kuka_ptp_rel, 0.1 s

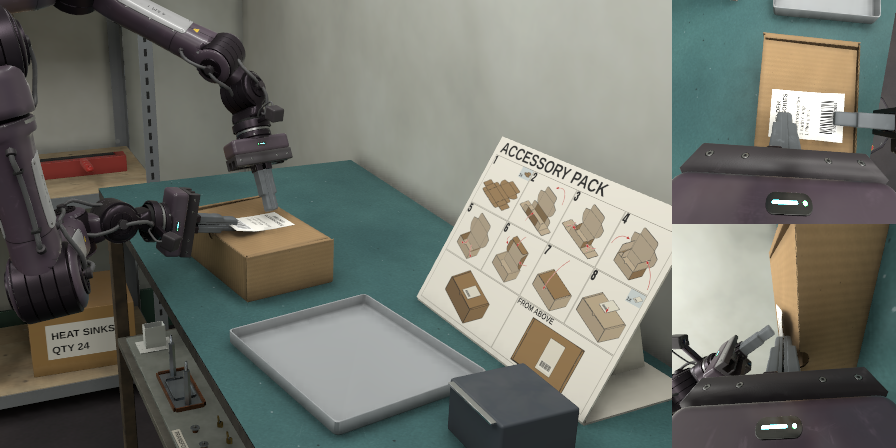R joints 8 9 -69 91 67 -20 -82, 510 5 91, 98 -2 -21, -21 0 -98, 0. L joints 96 16 -125 67 -35 33 -116, 598 15 108, -1 -47 -88, -100 2 0, 0. Torso joints 782. Base. Camera -168 -1370 660, 51 78 -35, 84 -54 1

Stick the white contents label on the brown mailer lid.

R: GRIP(0.4)
L: PTP_REL {A1 -0.71, A2 -0.41, A3 -0.18, A4 -0.79, A5 0.36, A6 -0.01, A7 -0.18}
L: GRIP(0.1)
